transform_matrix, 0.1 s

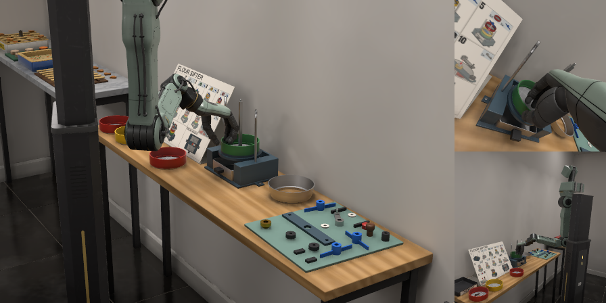R 355 333 132, 20 2 -98, 97 15 20, 18, tips 19 38 149, 28 75 150, 5 74 150, -16 75 145. Base. Camera -81 -2009 966, 18 92 -35, 98 -19 0
matrix: -0.155 0.968 0.196 0.355 0.988 0.154 0.019 0.333 -0.012 0.197 -0.980 0.132; gripper: 0.018; thumb: 0.019 0.038 0.149; index: 0.028 0.075 0.150; middle: 0.005 0.074 0.150; ring: -0.016 0.075 0.145
base: 0.000 0.000 0.000

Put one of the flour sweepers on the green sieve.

matrix: -0.155 0.968 0.195 0.355 0.988 0.155 0.018 0.331 -0.013 0.196 -0.981 0.153; gripper: 0.017; thumb: 0.019 0.037 0.149; index: 0.027 0.074 0.150; middle: 0.005 0.074 0.149
